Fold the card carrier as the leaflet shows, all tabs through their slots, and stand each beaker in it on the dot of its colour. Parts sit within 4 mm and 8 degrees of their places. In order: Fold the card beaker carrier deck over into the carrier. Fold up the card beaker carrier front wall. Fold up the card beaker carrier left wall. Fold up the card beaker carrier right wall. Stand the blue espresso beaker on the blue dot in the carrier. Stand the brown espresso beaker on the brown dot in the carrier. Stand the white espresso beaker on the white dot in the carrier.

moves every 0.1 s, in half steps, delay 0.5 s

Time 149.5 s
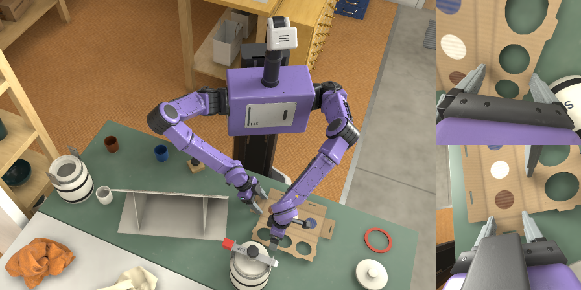C554 R544868443555580477462500407058e452771476 L555865409499600499462499407094e607781468

hold
hold
hold
L500506494503500500500
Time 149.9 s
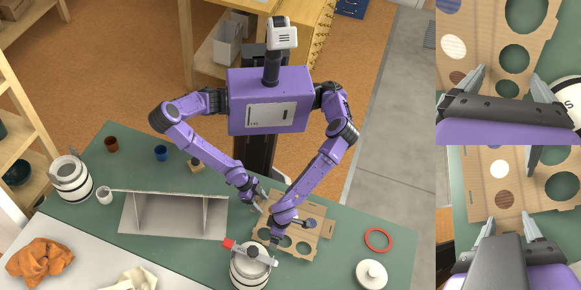C554 R544868443554581478462500407058e454770476 L555865409499600499462499407094e607781468

L502506493503500497500
L505506496
L505504503
L505496506
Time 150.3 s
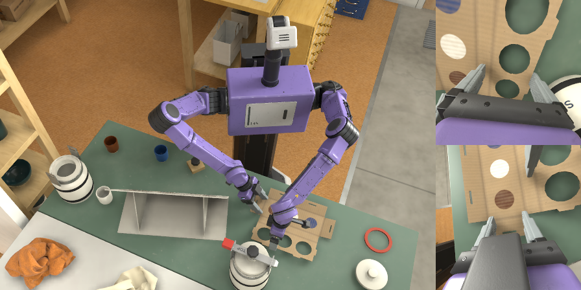C554 R544868443554581478462500407058e454770476 L555865409499600499462498407094e607781468

L506484508
L508472512
L509462516
L512456524
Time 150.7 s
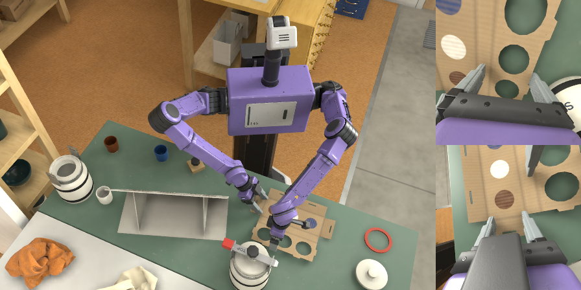C554 R544868443554581478462500407058e454770476 L555866409500600500462500407094e607782467

L513452531
L517452538
L520454546
L524458553
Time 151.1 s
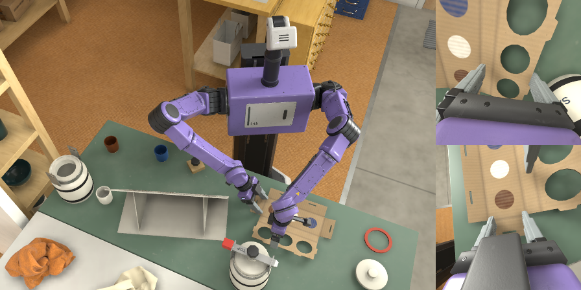C554 R544868443554581478463500407058e454770476 L556861410500600499463499407094e608778469

L529464562
L533472569e551456538
L532480572
L534492574
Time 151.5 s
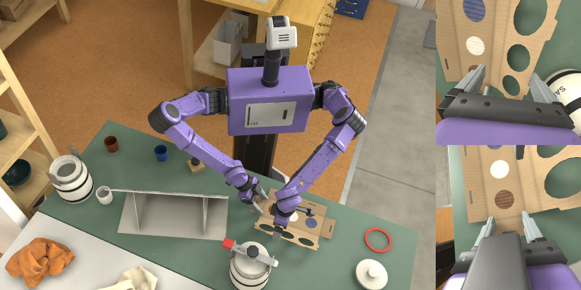C554 R544868443554581478463500407058e454770476 L558851416500600498463498407094e613769473

L532506572
L530526563501500502500
L526542552498500501500
L518558537493500504500
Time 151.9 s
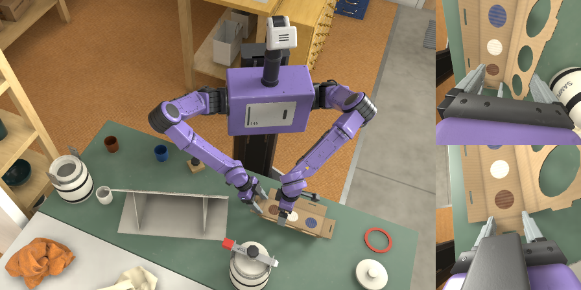C554 R544868443554581478463500407058e454770476 L563845428500600499463499407094e622761480

L514570525487502506500
L511566519478500508500
L509560516472500511500
L508552512469500513500e489476525
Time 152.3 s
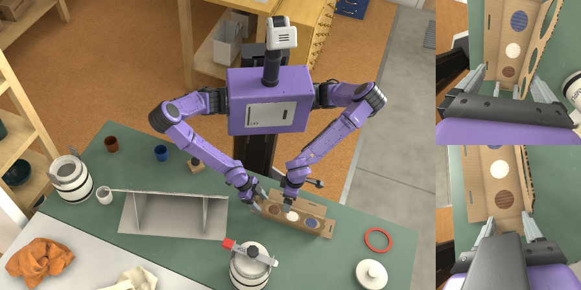C554 R544868443554581478463500407058e454770476 L568847440499600498463497407094e629756486

L505548509469500513500
R499526498 L504540505475500511500
L503532503481502508500
L503522500
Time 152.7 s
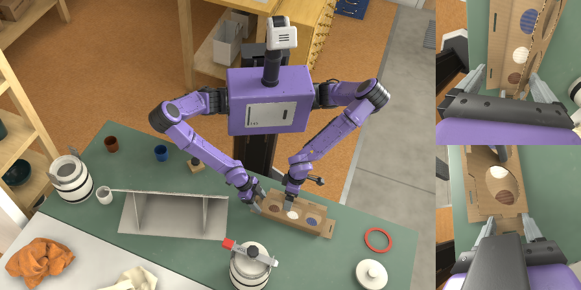C554 R544868443554581478463500407058e454770476 L570857444494599485463484409094e629754489

L502514499
hold
hold
L500506497502500499477
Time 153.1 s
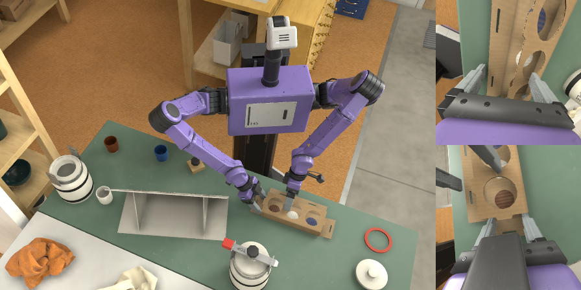C554 R544868443554581478463500407057e454770476 L571864446487594468465466413094e622749493

hold
hold
hold
hold
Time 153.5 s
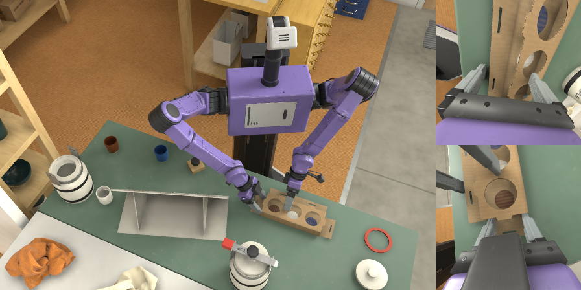C554 R544868443554581478463500407057e454770476 L571865446486593466465464414094e620748494

L499504493
L498500491501498502497
L497498490504498499500
L495498488510498497494
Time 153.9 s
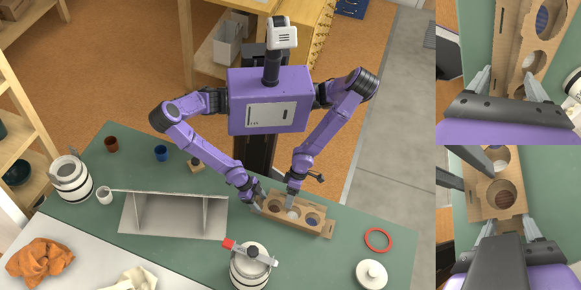C554 R544868443554581478462500407057e454770476 L571865446487593467464464414071e620748494

L494500487515500493500
L494500487519500492496
L493498485520500493500
L494498484523500493486
L496496485525500492500
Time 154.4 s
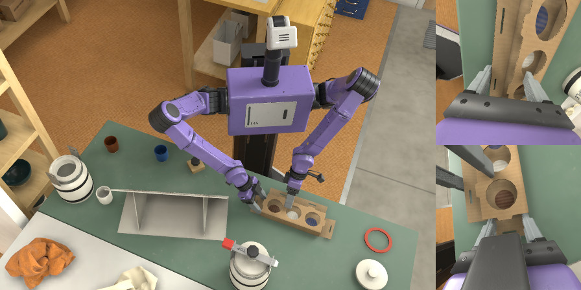C554 R544868443554581478462500407057e454770476 L571864446487594468465465413069e621749493

L496498485528498489488
L497498490525498489500
L496500493523500491500
L498502494515500496500
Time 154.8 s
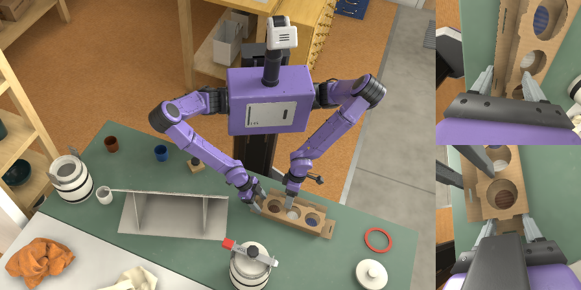C554 R544868443554581477462500408057e453770476 L570863445493598480463478410050e627754488

hold
hold
hold
L498504494500500500495
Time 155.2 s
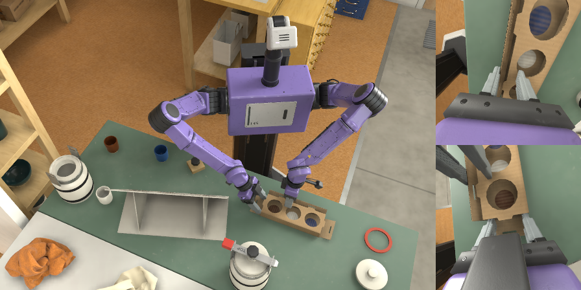C554 R544868443554581477462500408057e453770476 L570862444499600495463495407036e627759483

hold
hold
hold
L498504494501498502495
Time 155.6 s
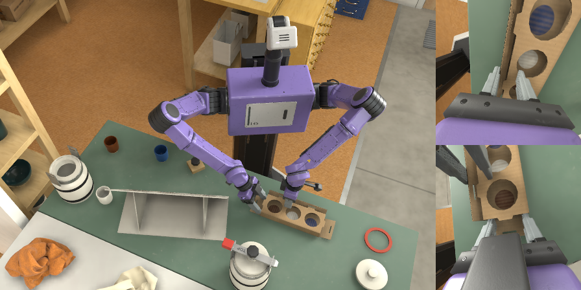C554 R544868443554581477462500408057e453770476 L570861444500600500462500407036e627760482

hold
hold
L499504493500500500500
L499504493500500500496
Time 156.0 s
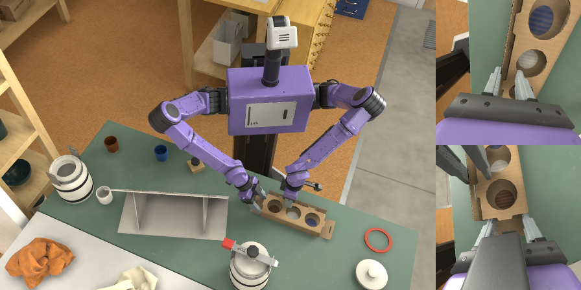C554 R544868443554581477462500408057e453770476 L570861444500600500462500407032e626760482

hold
hold
L499506493500500500495
hold
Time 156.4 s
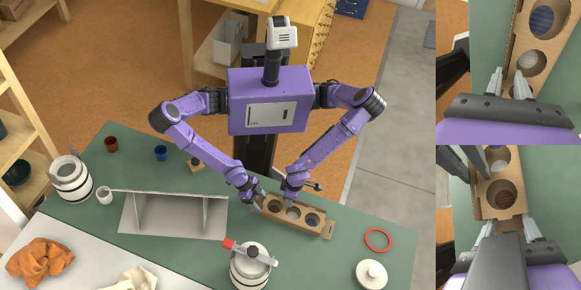C554 R544868443554581477462500408057e453770476 L570861444500600500463500407027e627760482

L499506493500500500495
hold
L499506496500500500496
hold
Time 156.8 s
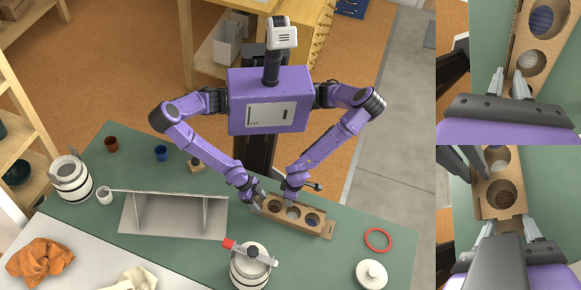C554 R544868443554581477462500408057e453770476 L570861444500600500463500407023e627760482

L499506496500500500497
hold
hold
hold
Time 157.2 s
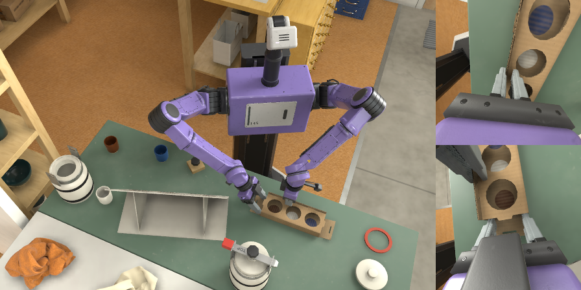C554 R544868443554581477462500408057e453770476 L570861444500600500463500407011e627760482

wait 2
R500514500503500503500 L500500494498500501509
R498502501 L502494496
R497498503 L509484492500502500500
R493494504500502503500 L521476488500502500509
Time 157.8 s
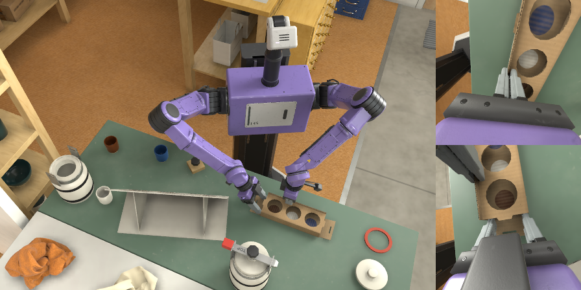C554 R544868443554581477462500408057e453770476 L570861444500600500462501407007e626760482

R492492506 L544476471
R490492506500500503500 L565482453500500500509
R485494507504500507500 L583492437
R482496507506500513500 L593498427500500500508e554528499
R482500507511500522500 L596502424
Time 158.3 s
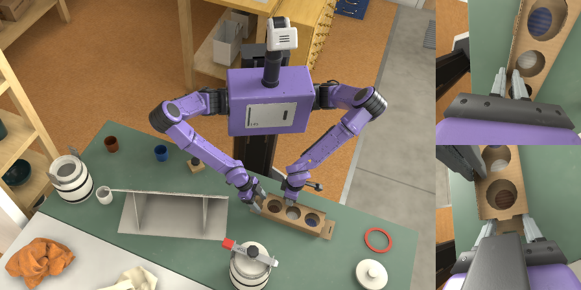C554 R543867443553582478462500408058e454768477 L571859443500600500462500408025e629759484

R485502507513500531500 L596504424
R488504508515500537500 L594510431
R491504508517500538500 L589520438500500500505
R491504508517500538500 L573534453
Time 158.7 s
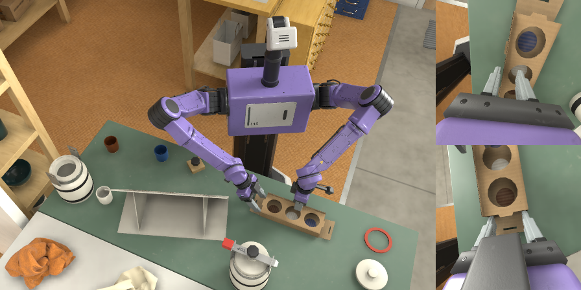C554 R541865444550584478461500408058e454766479 L582856435500600500461500408042e637762485

R491504508517500538489 L557544468
R490504506517500538500 L535544483499500498500
R490502506516500534500 L521534490
R492500506513500528500 L507522496
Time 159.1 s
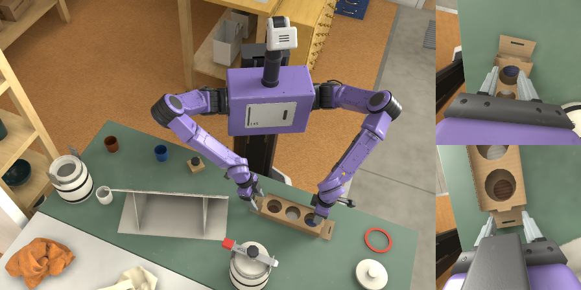C554 R538865445534593485461500408058e460762478 L599856422500600500461500408047e644768483

R495500504508500519500
R497502503505500512500
hold
hold
